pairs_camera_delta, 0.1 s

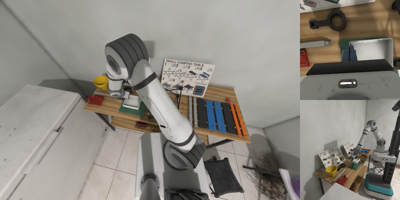R -199 -28 837, 8 16 98, 97 20 -11, 2. Base. Camera 790, 0 -55 -83

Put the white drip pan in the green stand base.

position x=+30 y=+19 z=+20 rotation rx=-0.1 ry=+0.3 rz=-0.1 grip=-2 | base forward=+0 left=+0 turn_left=+0.0
